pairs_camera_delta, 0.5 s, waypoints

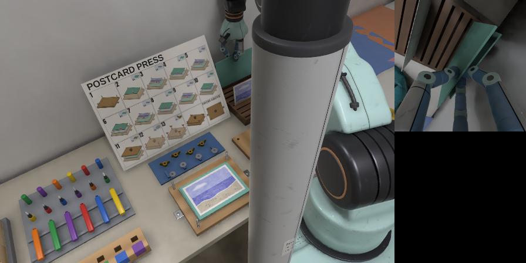R 134 -275 1080, 8 66 74, -52 -61 60, 0, tips 0 -10 146, 6 4 146, -6 4 146. Base. Camera 1559, -8 -66 -75

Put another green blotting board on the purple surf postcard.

position x=+1 y=-48 z=-72 rotation rx=+0.0 ry=+0.4 rz=+0.3 grip=-1 thumb thumb_x=+0 thumb_y=+12 thumb_z=-6 index index_x=-13 index_y=-9 index_z=-8 middle middle_x=+13 middle_y=-9 middle_z=-9 | base forward=+0 left=+0 turn_left=+0.0
